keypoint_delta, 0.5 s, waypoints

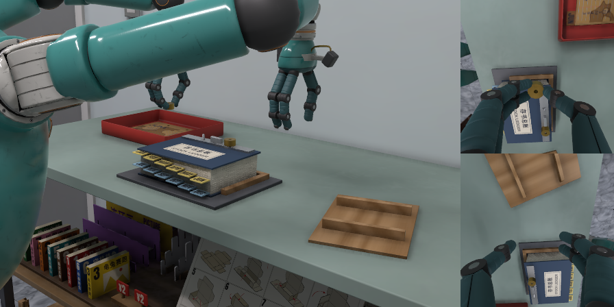R 129 232 1066, 0 100 0, -66 0 -75, 69, tips 0 -43 146, 12 43 146, -12 43 147. L -141 252 1316, -1 100 1, 73 0 68, 17, tips 0 17 145, 12 -16 146, -12 -18 147. Base. Camera 406, 0 28 96, 100 -1 0

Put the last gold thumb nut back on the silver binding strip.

R500500500503500503497500496t500500500i500500500m500500500 L580500452484499495524500504t500489496i500507498m500509497 B500500500
